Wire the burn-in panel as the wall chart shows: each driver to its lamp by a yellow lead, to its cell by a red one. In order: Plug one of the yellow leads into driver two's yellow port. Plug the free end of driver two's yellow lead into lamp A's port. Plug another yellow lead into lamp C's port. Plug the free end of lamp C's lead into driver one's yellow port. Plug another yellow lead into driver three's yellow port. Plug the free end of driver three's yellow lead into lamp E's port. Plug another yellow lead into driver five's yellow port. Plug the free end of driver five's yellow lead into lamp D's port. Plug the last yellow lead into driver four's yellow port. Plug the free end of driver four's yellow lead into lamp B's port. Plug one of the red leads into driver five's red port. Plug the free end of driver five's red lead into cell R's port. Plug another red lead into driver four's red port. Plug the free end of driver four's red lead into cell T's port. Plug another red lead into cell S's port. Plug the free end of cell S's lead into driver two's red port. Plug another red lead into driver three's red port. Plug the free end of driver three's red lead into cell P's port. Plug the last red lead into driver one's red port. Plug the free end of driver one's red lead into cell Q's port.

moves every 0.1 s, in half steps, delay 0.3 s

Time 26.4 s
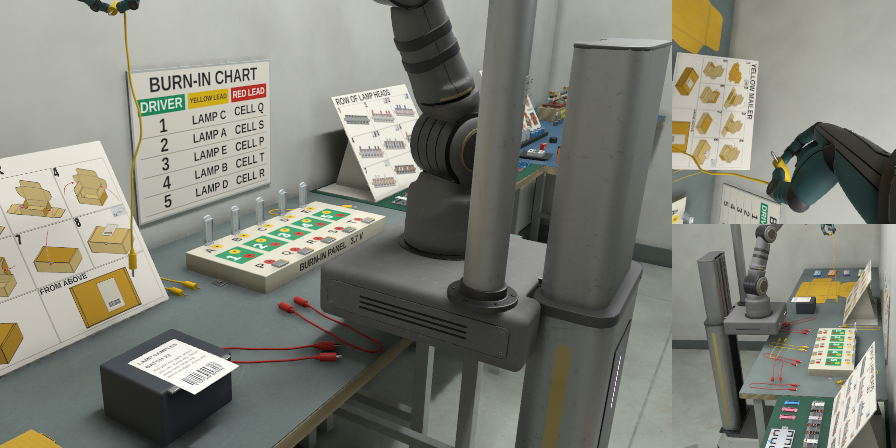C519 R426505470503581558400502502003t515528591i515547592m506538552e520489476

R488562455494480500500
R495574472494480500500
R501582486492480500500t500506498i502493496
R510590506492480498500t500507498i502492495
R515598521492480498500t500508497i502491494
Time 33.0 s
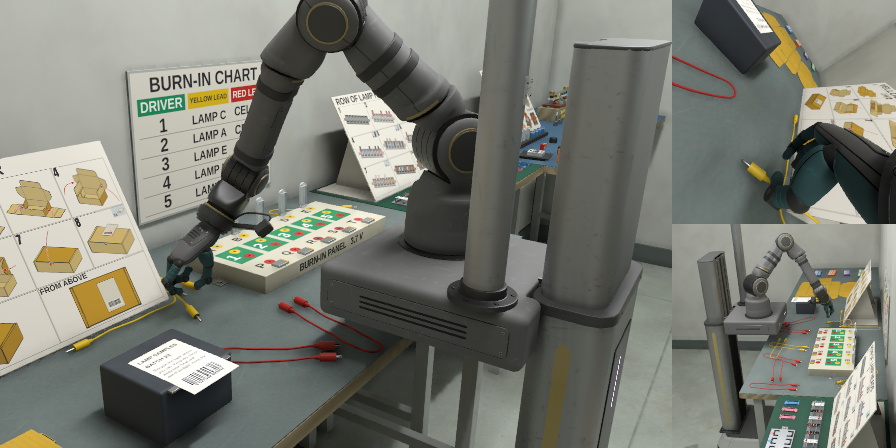C519 R441614493491599508427499432012t514523590i514556592m506537562e498503481

R491500514464496466500
R491502514466496468500
R491502512468498470500
R491502510475498475500
R492500508483498483500
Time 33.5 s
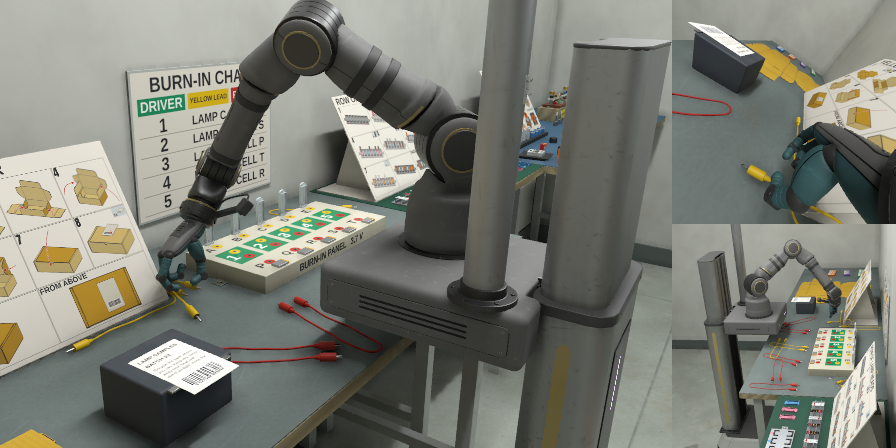C519 R440614495516597483429499430012t514523590i514556592m506537562e491512488

R496498506490498491500
R498498506496500496500
hold
hold
hold
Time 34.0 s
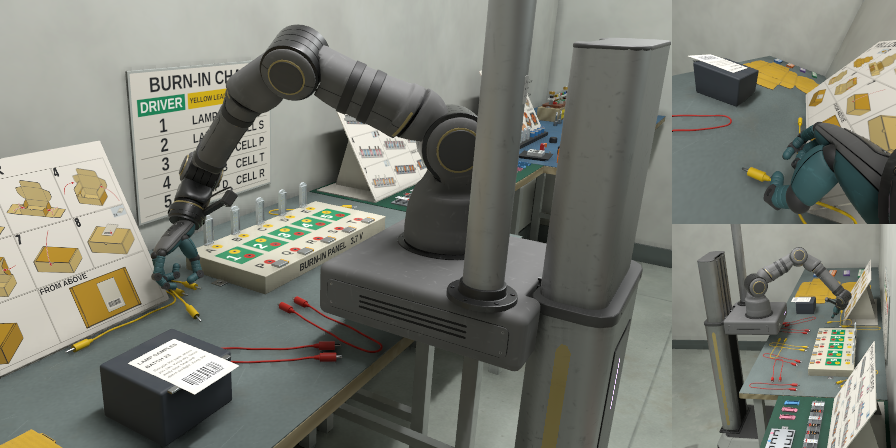C519 R439614496531590469430500429012t514523590i514556592m506537562e485521494

hold
R506500498492494492500
R512502495483488485500
R516510493477484479500
R516520493477482477500
R516530491477482479500
R514536493479484479500
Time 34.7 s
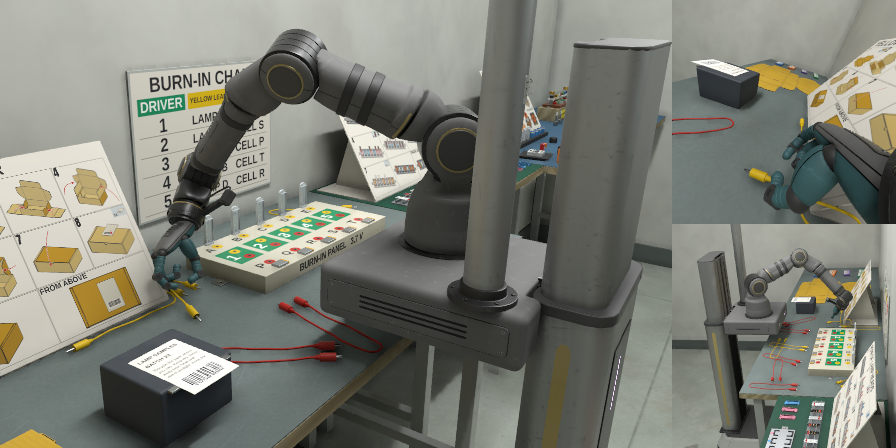C519 R439614496535587466432499427012t514523590i514556592m506537562e484524495

R512538493483488483500
R508536496487492489500
R506532498
R504526500496498498500
R502520500
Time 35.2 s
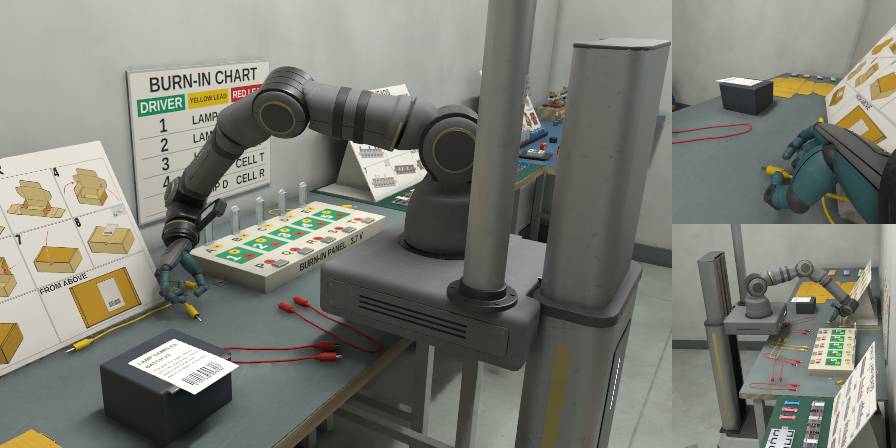C519 R443620494553574459441497419012t514523590i514556592m506537562e481538501

R500514502
hold
hold
Rm499500500
hold
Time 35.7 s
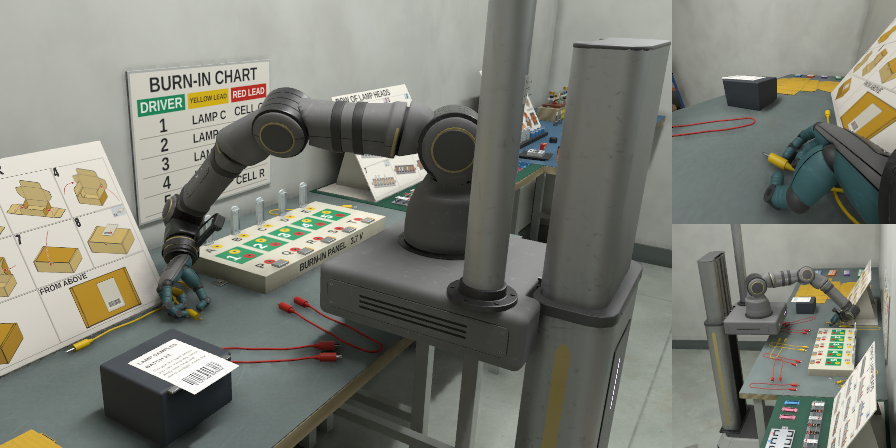C519 R443625493556572458443496418012t514523590i514556592m506536562e481545503

hold
Rm500500501
Rt500504500i501494499
hold
R502498500
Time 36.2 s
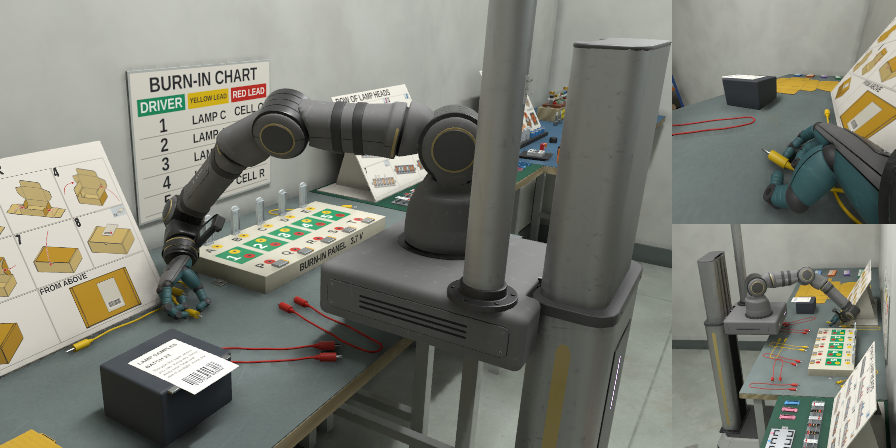C519 R443625494555572458443496418011t515523590i514556592m505536562e481545503

Rt499503500i500495500
Ri499501500
Ri500502500
Rt500498500i500499500
Rt501505497i502491496m500500498
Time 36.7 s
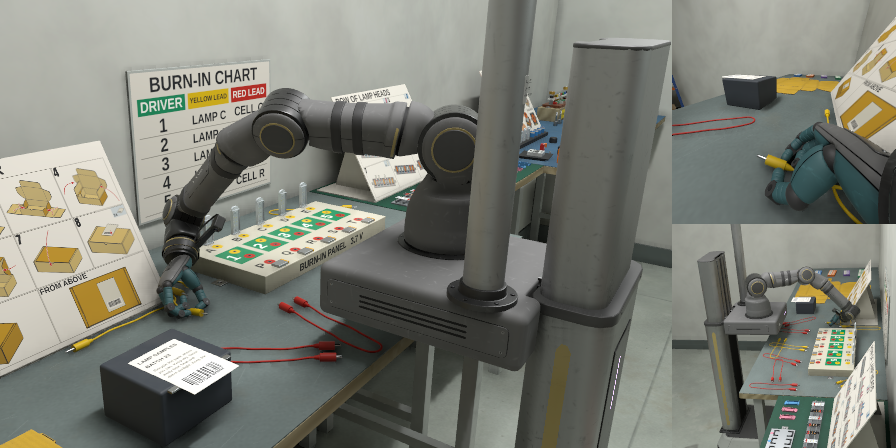C519 R443625493555572458443496418004t515527590i515551591m505536563e481545503

Rt502513493i503484491m500500497
Rt502519489i504481487
R500496502i503483489m500500497
R500492502t502518489
R500484502t502515492i503486491m500500497
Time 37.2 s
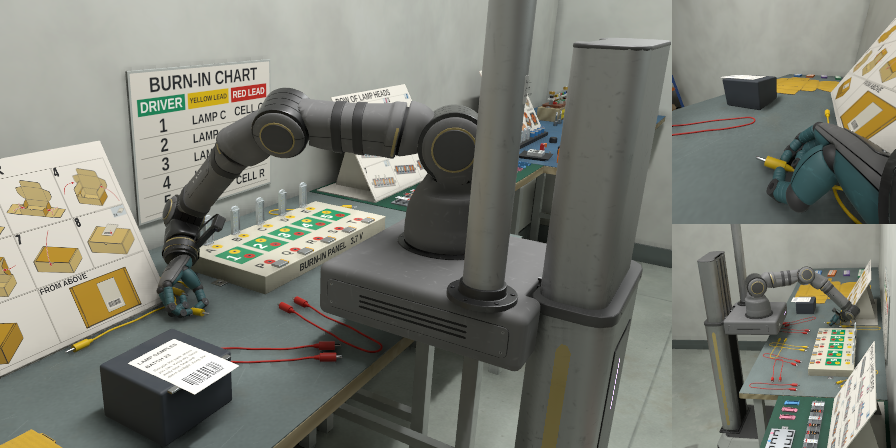C519 R443625493555572458443496418002t515528590i516548590m505536561e481545503

R500476500t501510495i502489494
R500466500t501507496i502492496m500500497
R500458500
R502458502t501508496m500500498
R502462500m500500498
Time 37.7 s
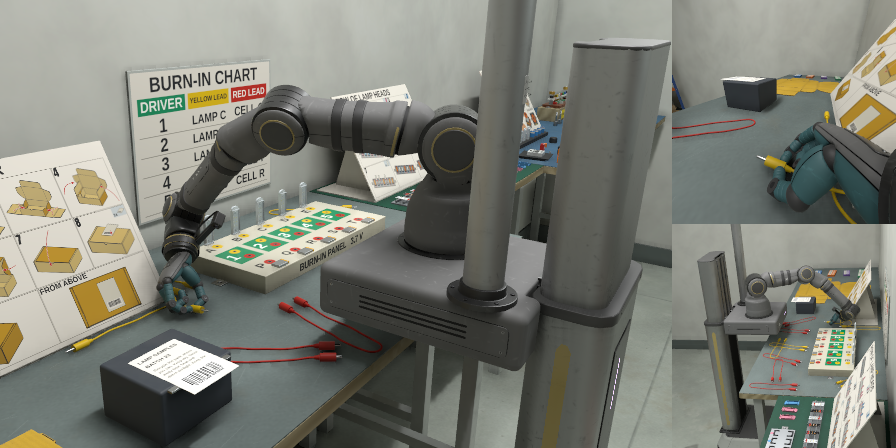C519 R443623493555572458443496418001t515529590i515547591m505536557e481543502

R502472500
R500480500
R500488502m500501499
hold
hold
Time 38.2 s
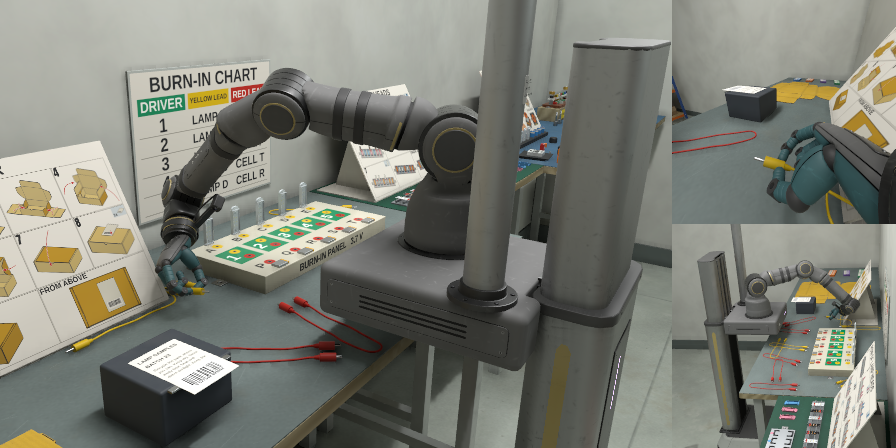C519 R443615493555572458443496418002t515528590i519547591m505537554e481537501

hold
R506486506
R515470511t501507496i498493496
R531452523502500504500
R548442534506502510500t502506497i499494497
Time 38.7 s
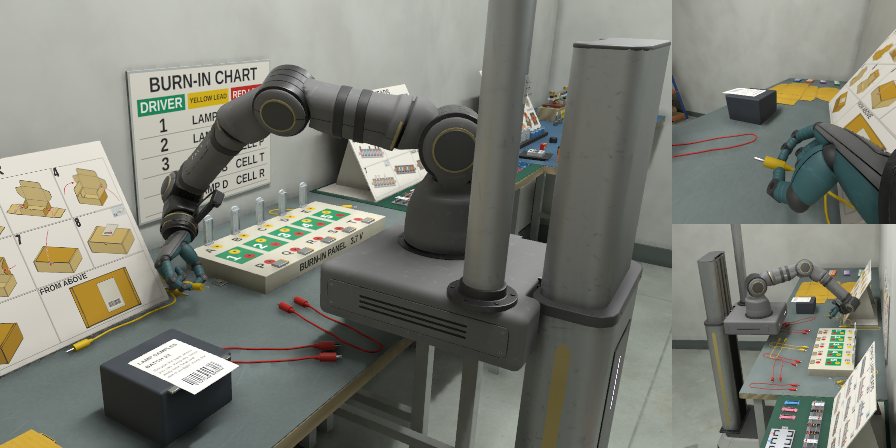C519 R443614493555572458443496418002t515528590i519547591m505537553e481536501

R558438543513504517500t502507497
R564438547521508525500t501509496i501493496
R566440549526508531500t501510495i502492495
R569444553528510535500t501511494i502490494
R571450559528508535500t501512494i502489494
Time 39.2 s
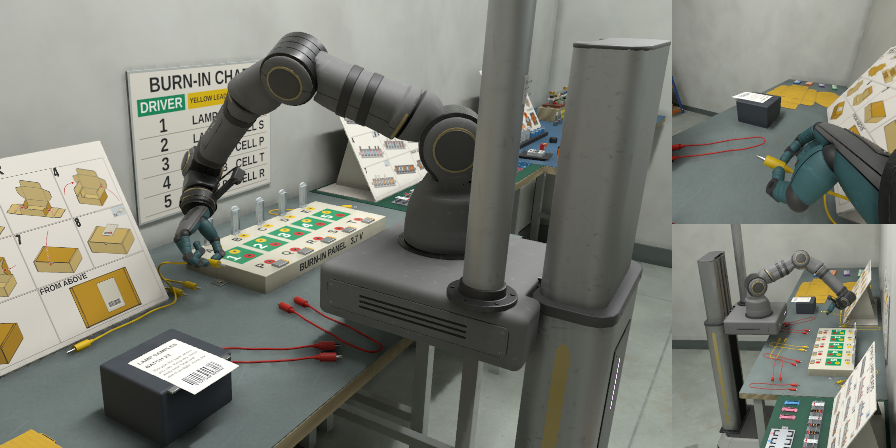C519 R451604499549577460441496419002t516528590i516547591m505537553e485524500

R571458565528510535500i501489493
R571464569528510535500
R570468571528510535500
R562470573528510535500
R552474576528510535500
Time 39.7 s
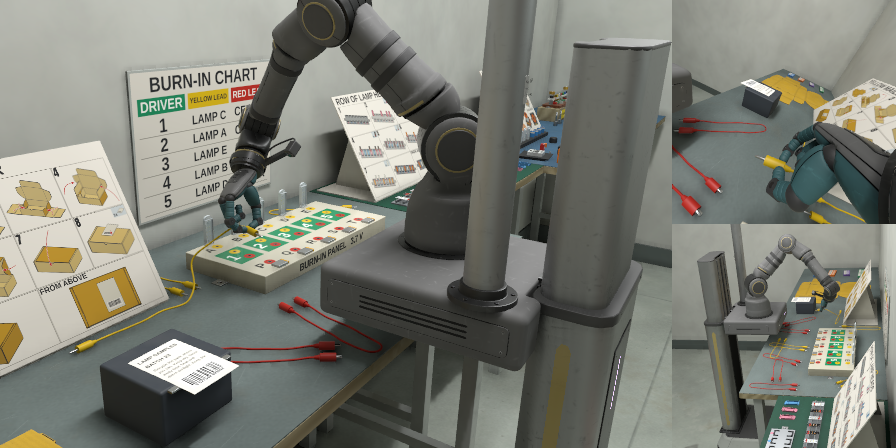C519 R465594512524594475436496423002t516528590i517547591m505537553e499502497

R538478578530510535500
R526482579530510535500e540480508
R514486579530508535500
R504490580530510535500
R492492580530510535500
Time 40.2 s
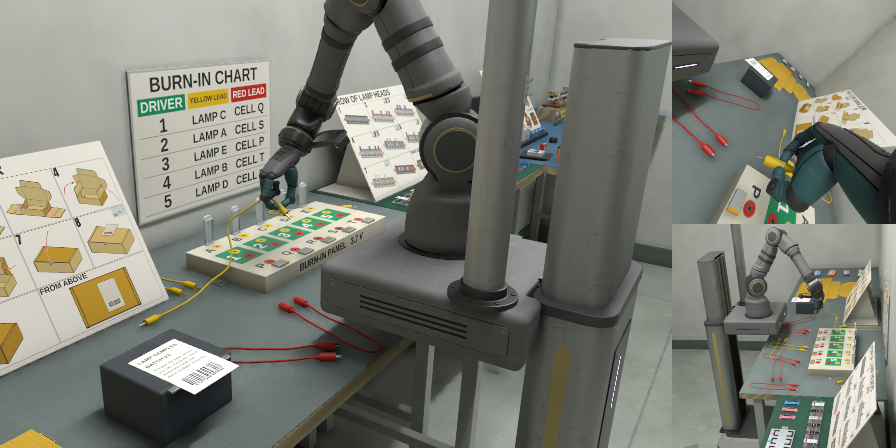C519 R476588528497600495431494427002t515528590i516547591m505537553e515491499

R484496579530510535500
R476502573530510535500
R469510568530508535500
R465522560530510535500
R463530554530508535500
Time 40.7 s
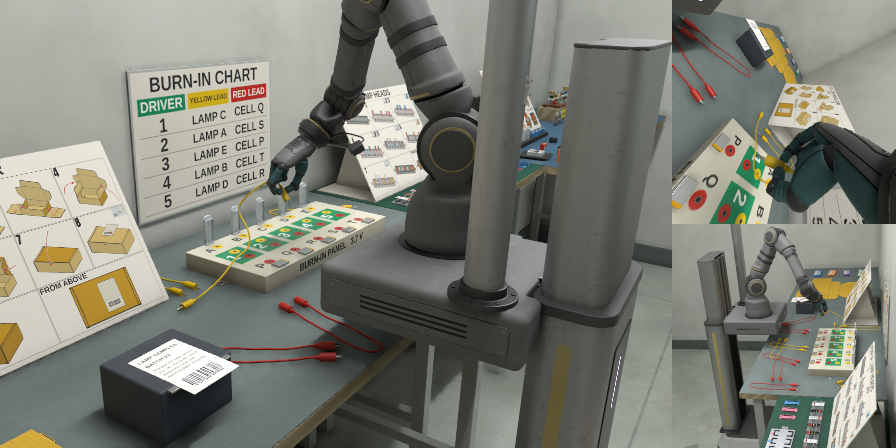C519 R474586546472594517428491431002t515528590i516547591m505537553e518490502

R462540546530508537500
R464544542530508537500
R470552536530508535500
R475554527528508533500
R485554517523506525500
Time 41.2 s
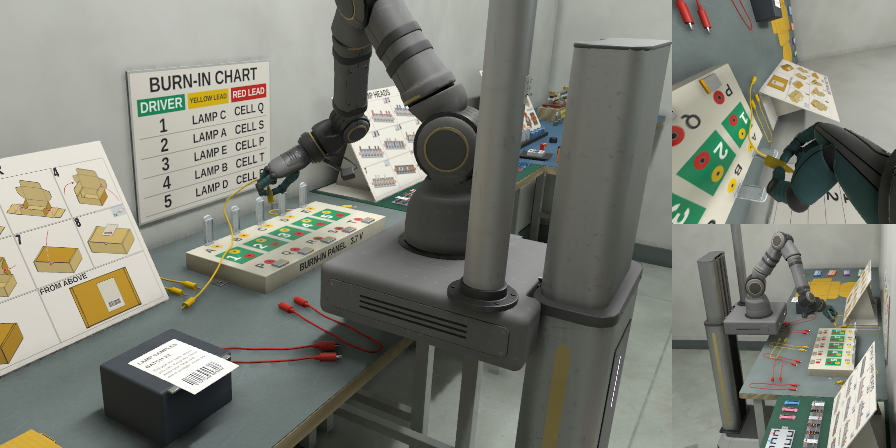C519 R466591559451578538427487433002t515528590i516547591m505537553e511496509

R492550508517506519500
R498540502e475542519
R498528500
hold
R500506500
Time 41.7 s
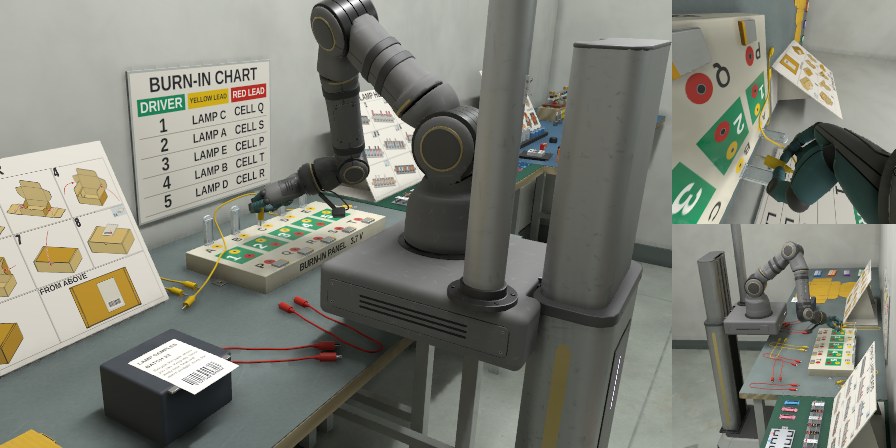C519 R462602564439559553427484434002t515528590i516547591m505537553e503507519

hold
hold
hold
R498502498508500494500
R498506498513500485500
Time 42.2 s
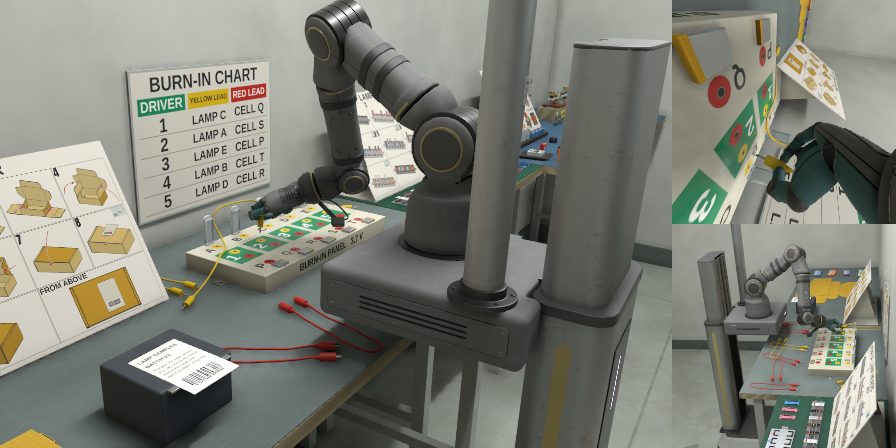C519 R462605564439558554427484434002t515528590i516547591m505537553e501511520

R498512496515500483500
R500516498513500485500
R500518498
R500518500
R500516500
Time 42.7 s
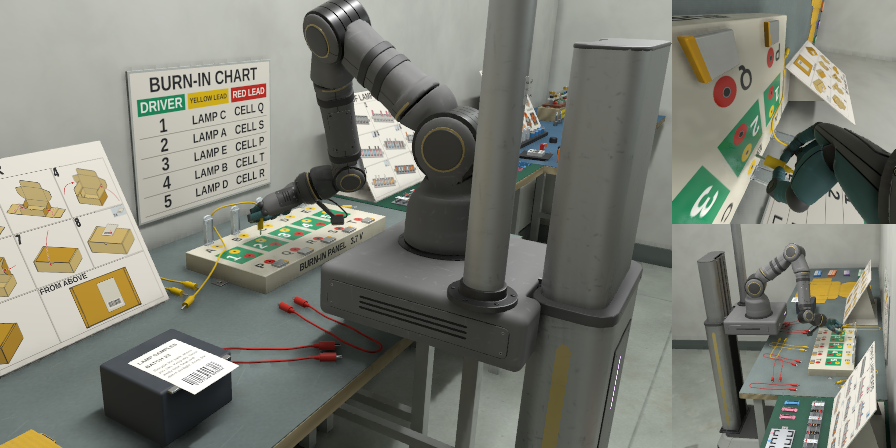C519 R461606563443559558426494433002t515528590i516547591m505537553e500510518

R500514502
R500512500
R502512500
R504510498
hold
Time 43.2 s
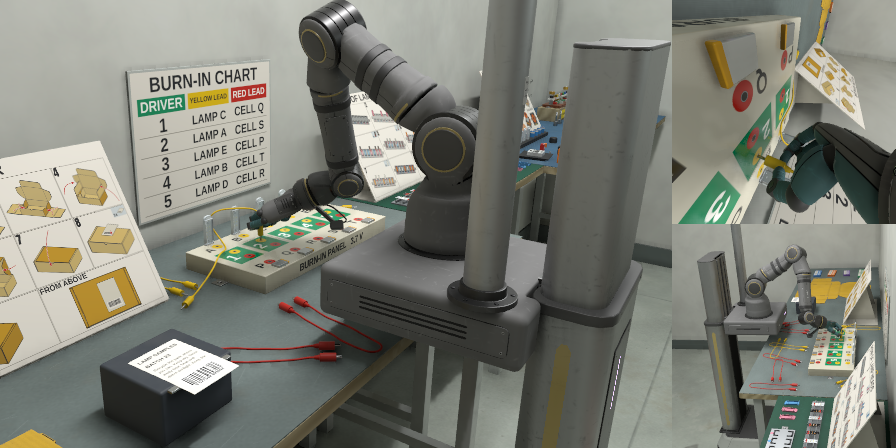C519 R461609563444558559426497433002t515528590i516547591m505537553e498512517

hold
hold
R500502502
Rt502514492i502487491
R500504502t503518489i503483488
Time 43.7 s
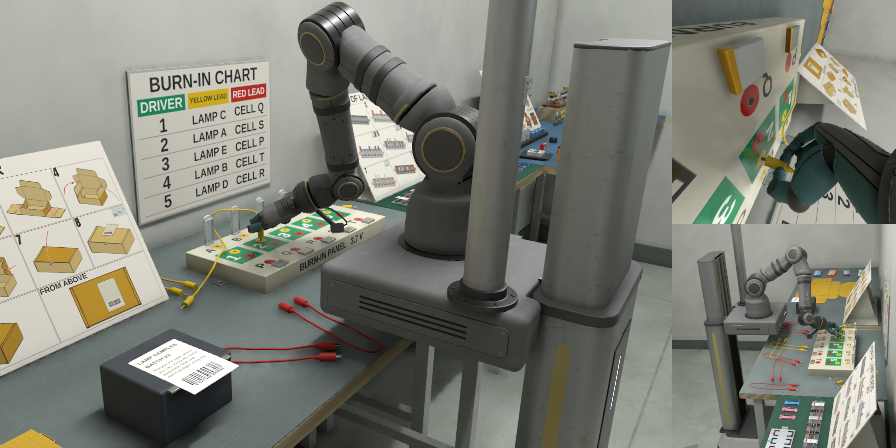C519 R462610563444558559426497433002t515528590i516547591m505537553e498513518

R500508502
R500510502t504520489i504481487
R500510500
R500512500
R500512500t504519488
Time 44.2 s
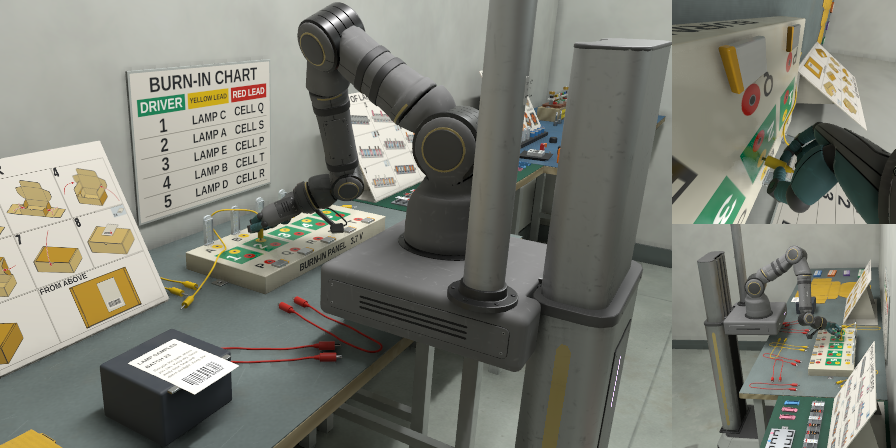C519 R461611563444558559426497433002t515528590i516547591m505537553e498513518

R500512502
hold
hold
hold
hold
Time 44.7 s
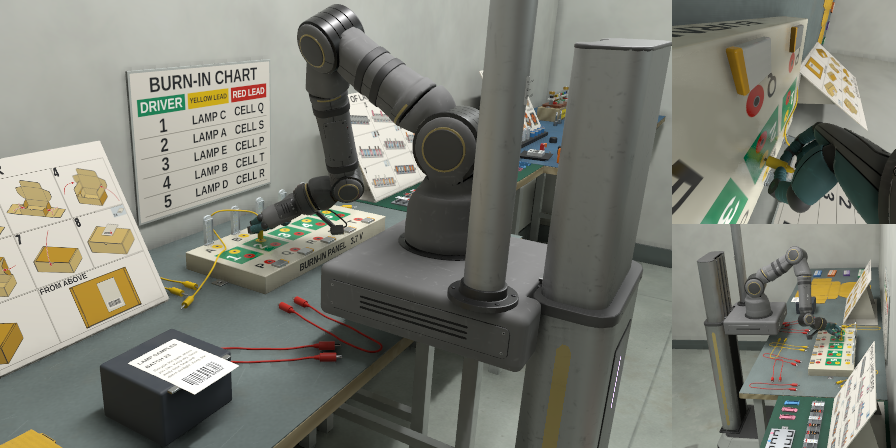C519 R461611563444558559426497433001t514529590i515547592m505537553e497514518

R500512502
R502514502
R502518502
R502518502
R500514502
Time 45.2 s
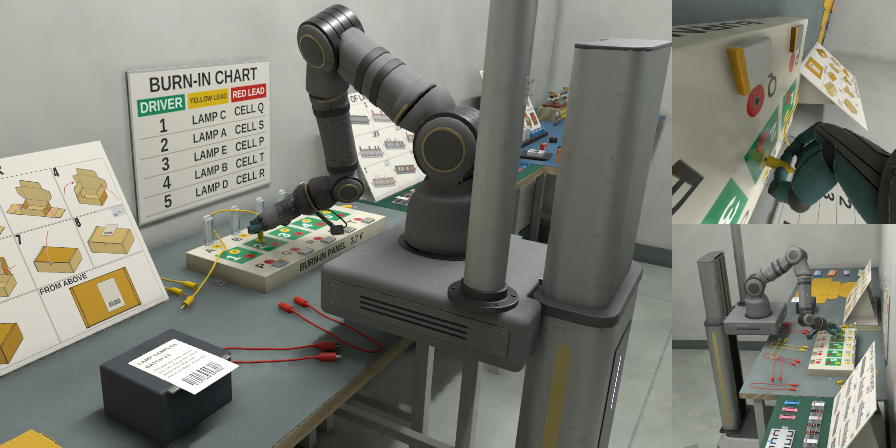C519 R461611563444558559426497433001t514529590i515547592m505537553e497514519

R500516502
hold
R500516502
hold
hold
R500510502
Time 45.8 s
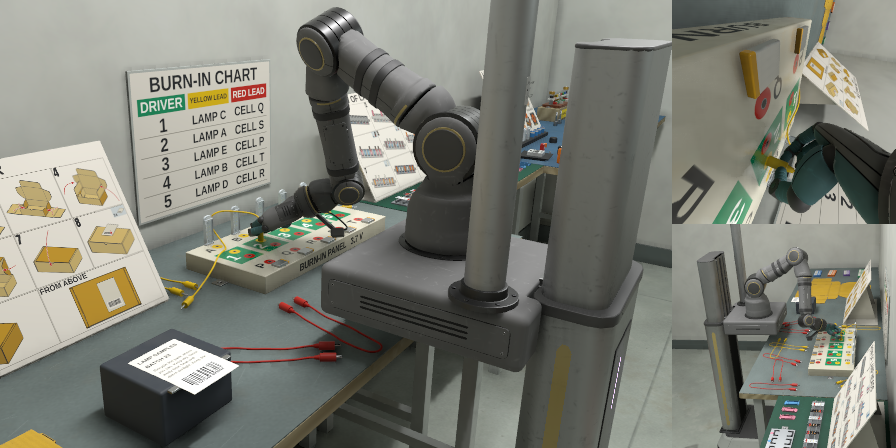C519 R462613563444558559426497433001t513529589i515548592m505537553e497515519

R500502500
R500498500
R500496500
R500496500
hold
Rt502516491i504484489m500501499
Rt501512494i503488493
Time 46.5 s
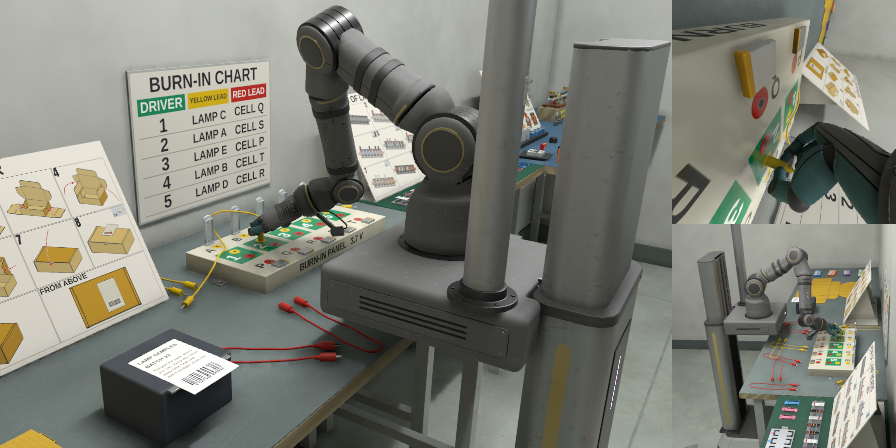C519 R462612563444559559426497433001t515529590i515547592m505537553e497514519

Rt500509495i502491494
R500498500
hold
R500496500
Rt501512494i502489493
Rt501514493i503487492
Rt501516491i503485490
Rt501517490i503484489
Rt502519488i504482487
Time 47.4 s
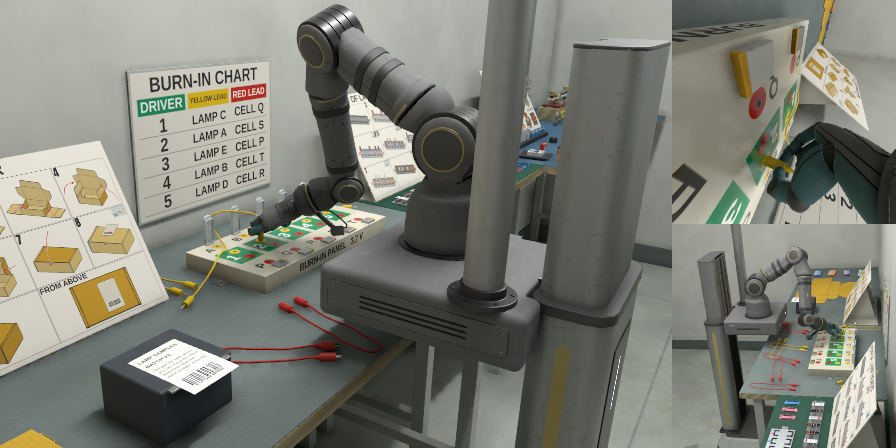C519 R462612563444558559426497433002t515528590i516547592m505538552e498514519

R500500500t502520487i504482486
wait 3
Rt501517490i503484489
Rt500508496i501492496
Rt500499500i499500500
Ri500501500
Rt500498500i500502500
Rt500498500i500502500
Rt500496500i500505500
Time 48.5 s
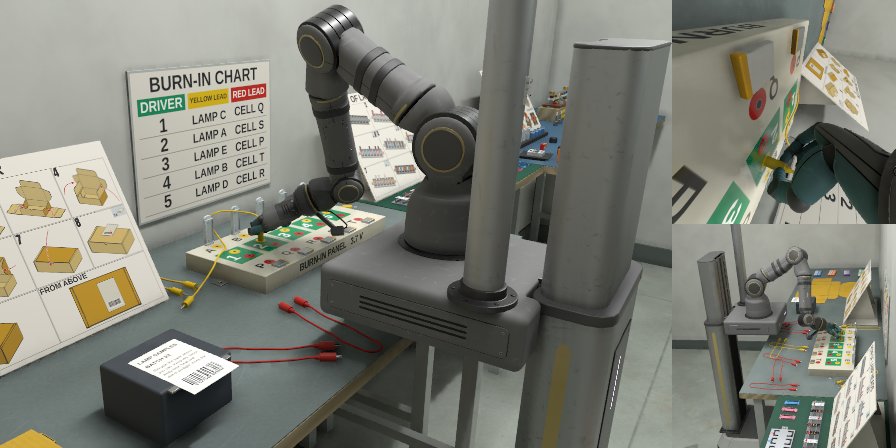C519 R462612563444558559426497433003t514527591i515548592m505538552e498514519

Rt500493500i499509499m500499504
Rt500495500i499507499m500499505
Rt500499500i499503500m500498507
Rm500499506
R504496498m500500505
R510490492
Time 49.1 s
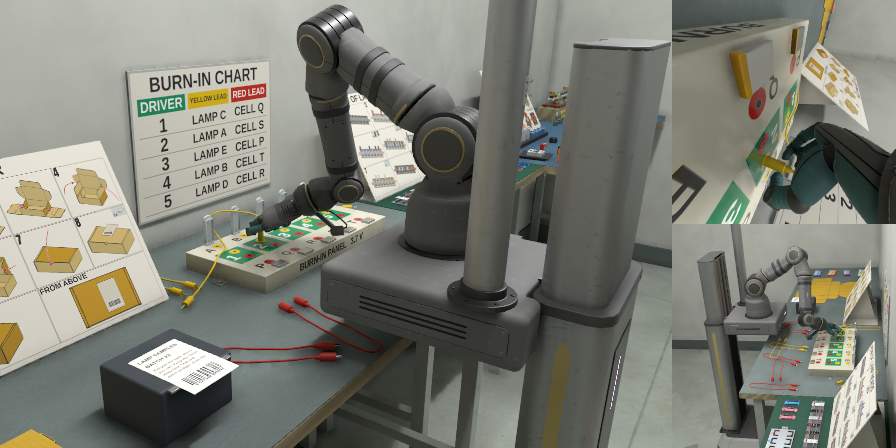C519 R462612563444558559426497433014t514521591i515556592m505537555e498514519

R521480479m500500502
R530470466i500500499
R534450462
R532432462
R521420469498502498500
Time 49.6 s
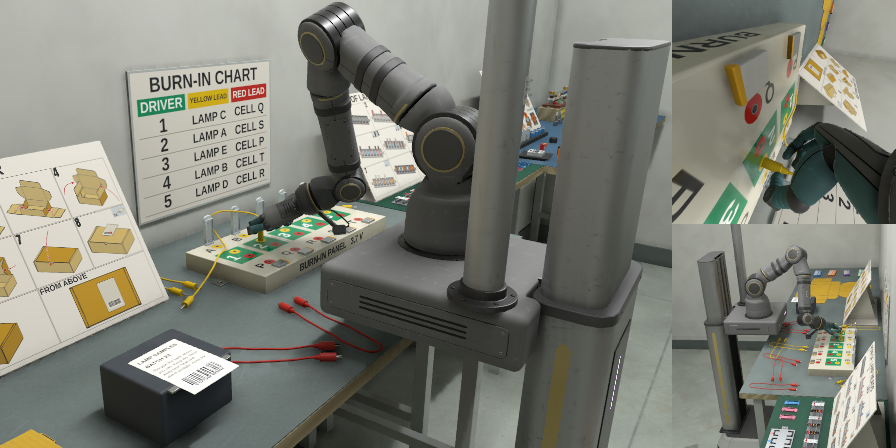C519 R463611562444558559426497433012t514522591i514556592m505537562e498512518

R509420474494506494500
R493438474485512489500
R483460471479518483500
R474480465475524481500
R472490461471526479500
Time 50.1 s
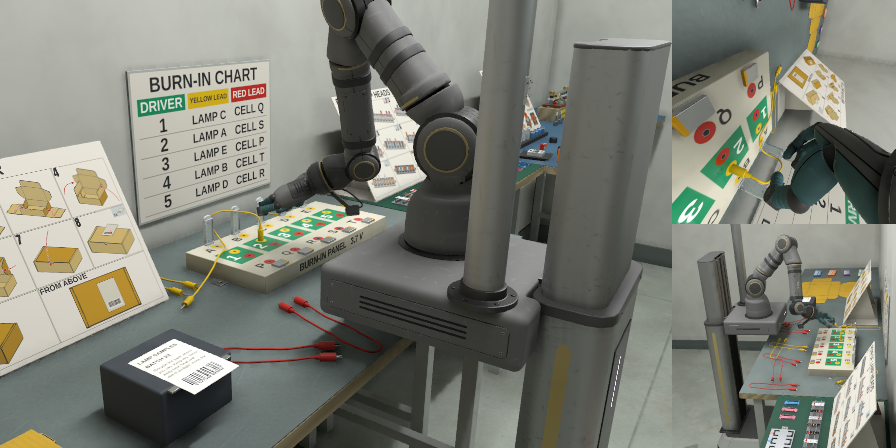C519 R469597554446560559425497434012t514522591i514556591m505536562e508498509

R470494459469528479500
R470496459467528480500
R470496459467528482500
R470496459467528484500
R470496459467528486500
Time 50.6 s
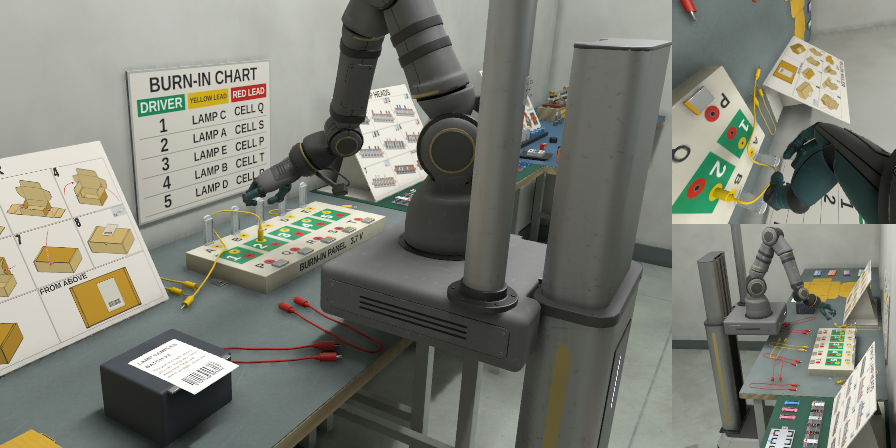C519 R465592546465576554415497448012t514522591i514556591m505536562e520489500

R470498459465528488500
R472498459465528490500
R472498461464528492500
R472498461464528492500
R472498461464528494500
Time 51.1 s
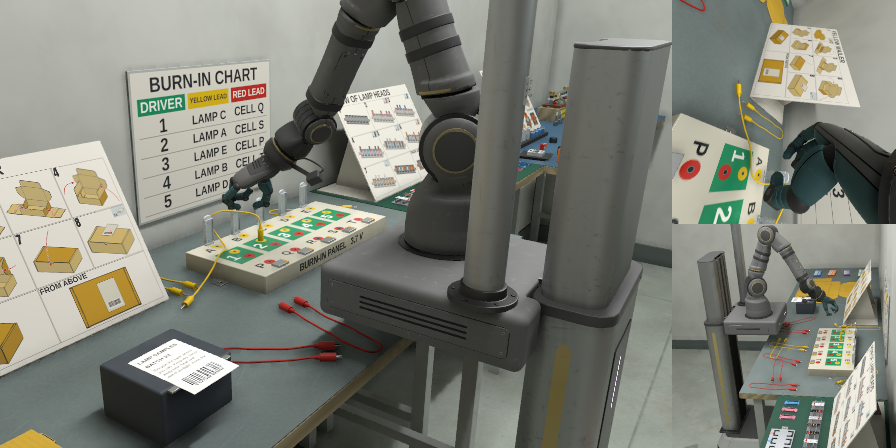C519 R459592537485591539405498467012t514522591i514556591m505536562e524487496

R474498461464528496500
R474498461462528498500
R474500461462528498500
R474500461462528500500
R474500461462528502500
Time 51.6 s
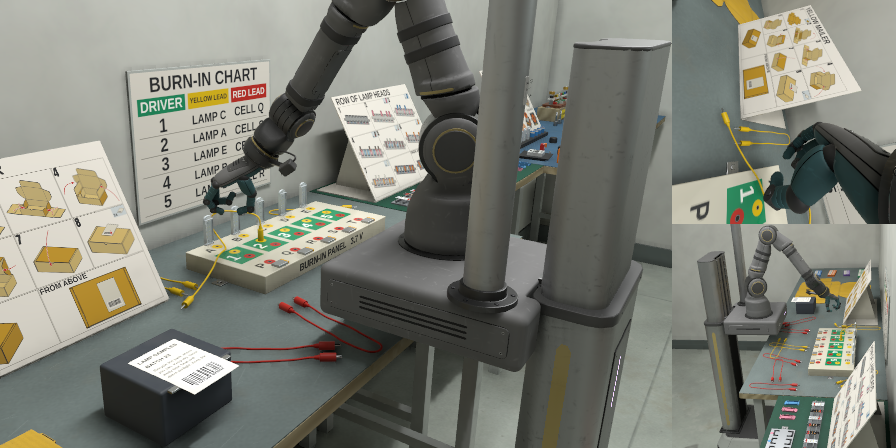C519 R453592527496599516401498488012t514522591i514556591m505536562e523487496

R474498461462528504500
R476500461462528506500
R476500461462528508500
R478500461464528510500
R478502461464528510500
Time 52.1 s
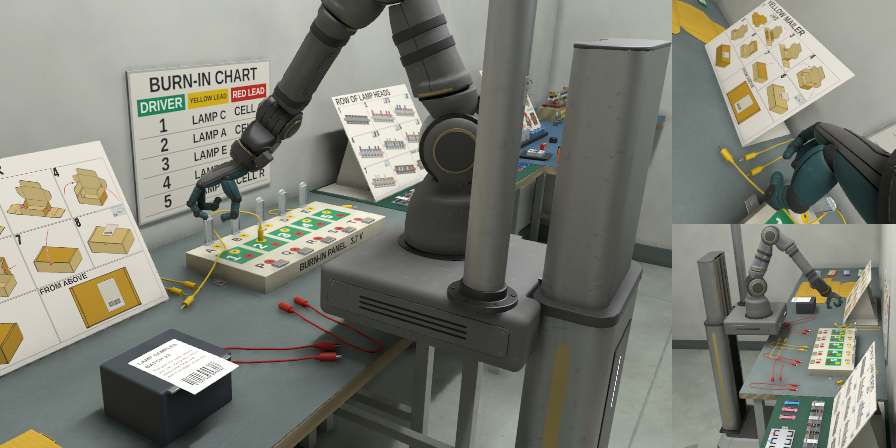C519 R448592518497599488401498510012t514522591i514556591m505536562e520488495

R478510459465526512500
R478522459465526514500e464518492
R478542463467528516500e443530489
R480564467467528516500
R485580473469528518500
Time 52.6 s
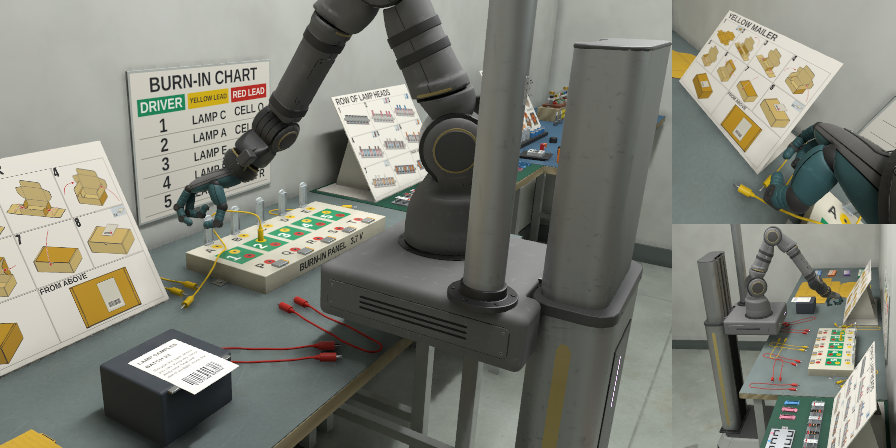C519 R442592508485592464405497531012t514522591i514556591m505536562e517490495

R489586481471526517500
R496578490477524515500
R500566496483518513500
R502548500
R500532500
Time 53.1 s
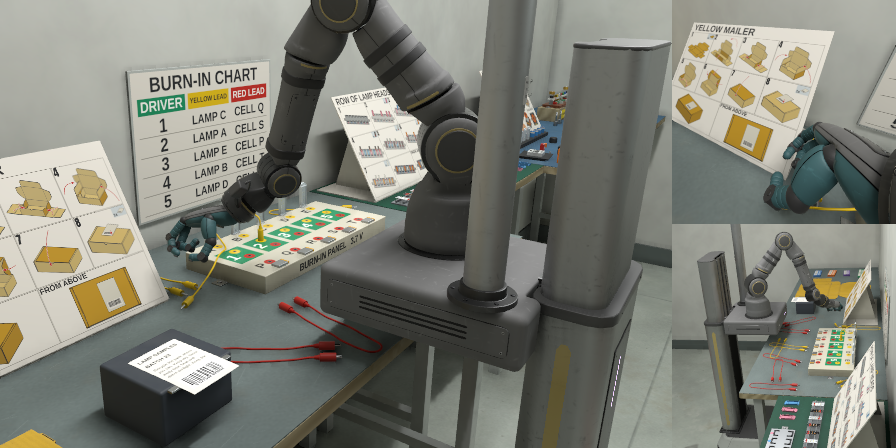C519 R438605500466578448414496550012t514522591i514556591m505536562e502499494

R500516500
hold
hold
hold
R500498504500496500500
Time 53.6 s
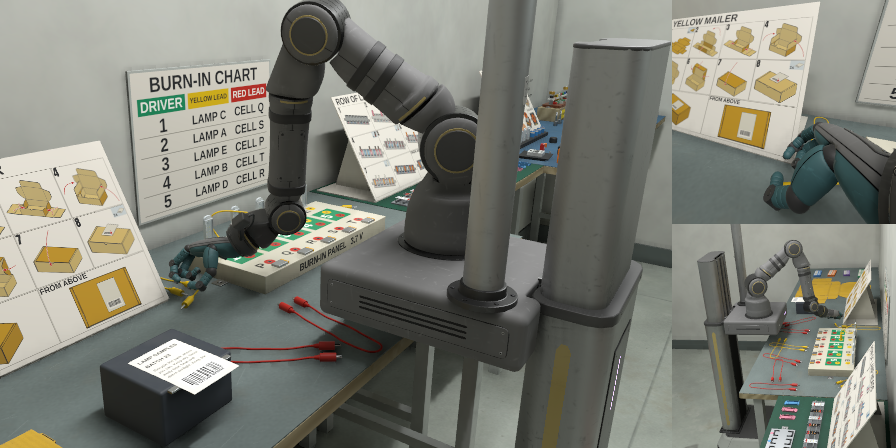C519 R437615499458572445418496557012t514522591i514556591m505536562e493509495

R500496508502492498500
R503494514508482496500
R503492518512474493500
R505494524514468491500e506494510
R507496530516466491500
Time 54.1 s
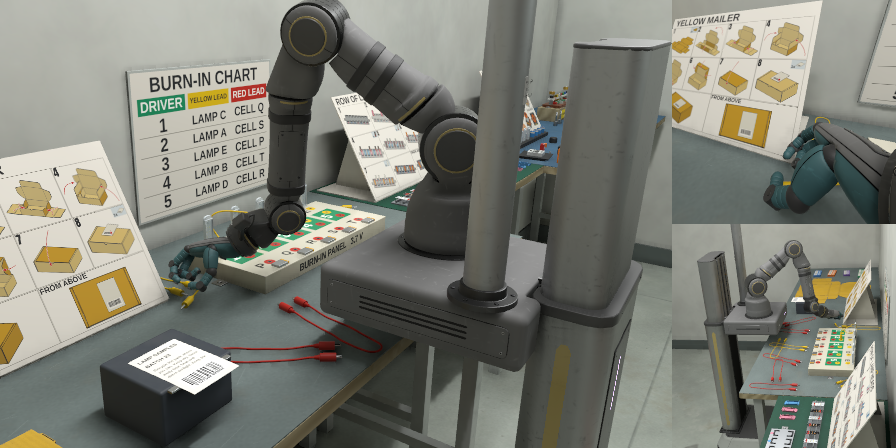C519 R437615500460573444416496555012t514522591i514556591m505536562e493509496

R510498534516466493500
R510500536516468495500
R510502532512474495500
R509504528508482496500
R507502522504490498500
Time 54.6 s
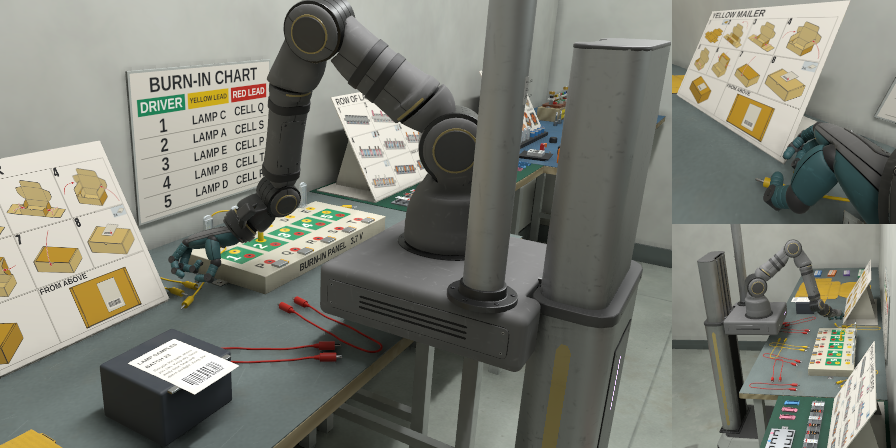C519 R439615505477581445406496533012t514522591i514556591m505536562e494508498

R507502516
R502500510
hold
hold
hold
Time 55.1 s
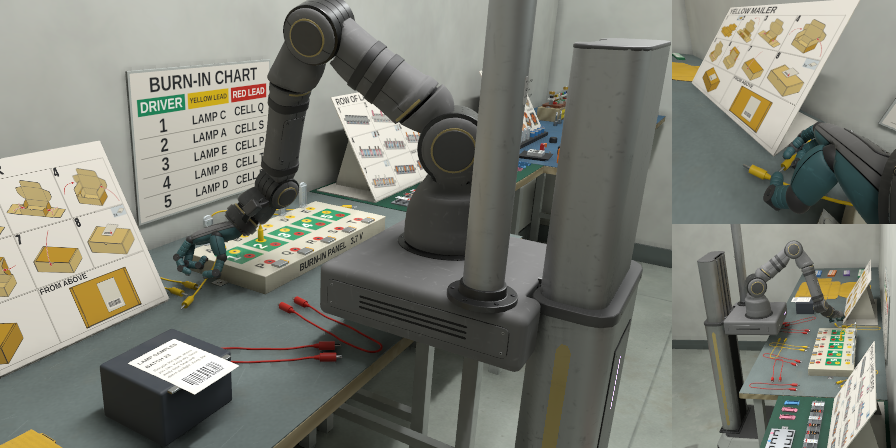C519 R441615510484583447403496523012t514522591i514556591m505536562e494509501

R499506488502498500500
R497516474
R496526464504496500500
R494530466
R497530474504498500500
R497530484
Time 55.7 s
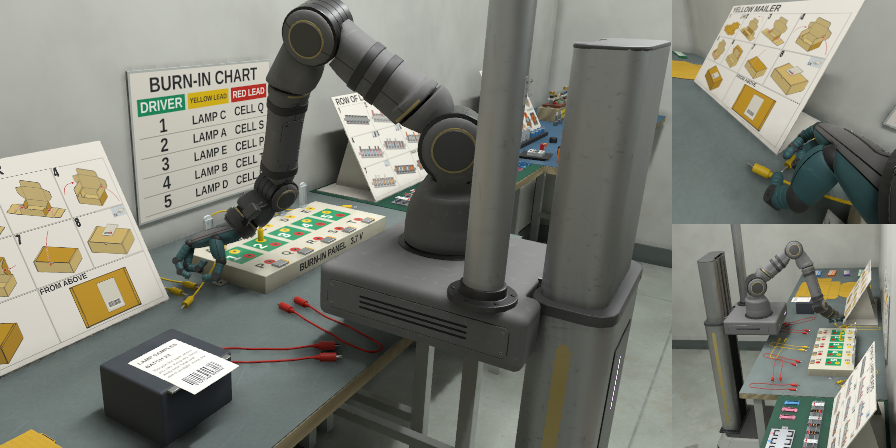C519 R441617508485584448402496522012t514522591i514556591m505536562e493510501

R500528490
R500524498
R502518500
R500512502
R500506502
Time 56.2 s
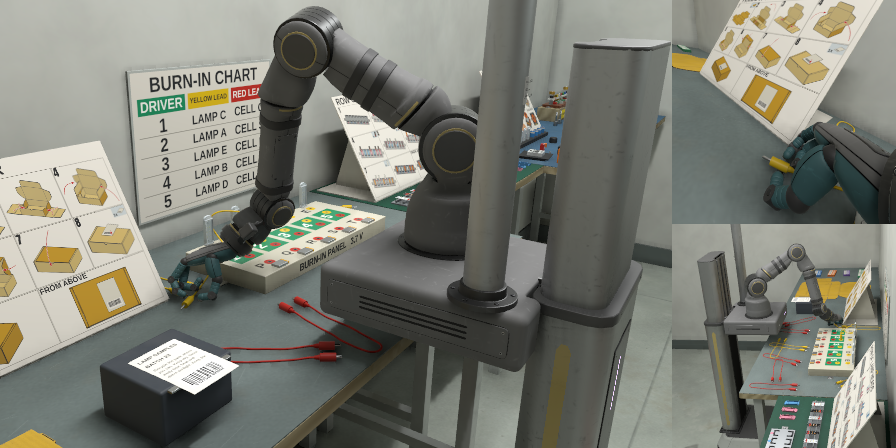C519 R440624503486585449402496520012t514522591i514556591m505536562e490514499

hold
hold
hold
Rt499501500
R500500500t499505500i500495500
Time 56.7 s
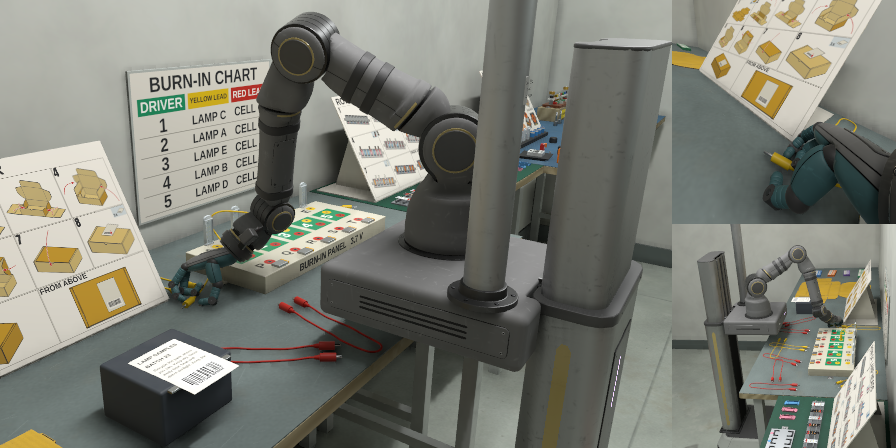C519 R440626503486585449402496521012t515522590i514556591m505536562e489516500

R500498500
Ri501495500
Ri501495500
R500498502i500495500
Rt500501500i500495500
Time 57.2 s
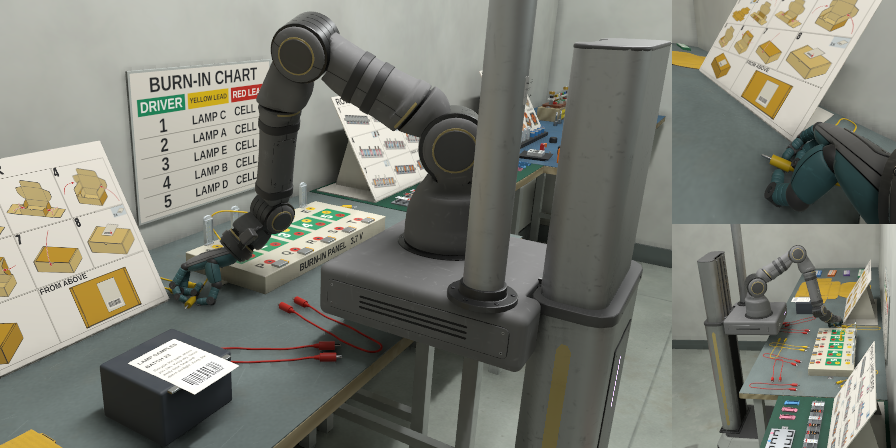C519 R440625503486585449402496521007t515526590i515553592m505536562e489516499

Rt500499500i500499500
Rt501506497i501494496m500500499
Rt502514492i503488491m500500497
Rt503519489i504483488
R502494500m500500497
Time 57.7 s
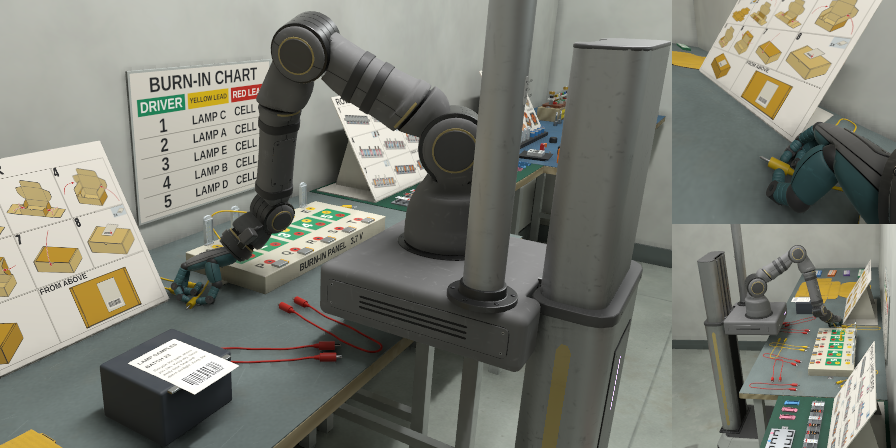C519 R440625503486585449402496521004t514526591i515548592m505536562e489516499

R502488500t503519489i504482488m500500497
R500478500t502515492i503485491e510482492
R500470502t501511495i502489494m500500497e511478489
R500464502t501508496i502492495
R500460502m500500497
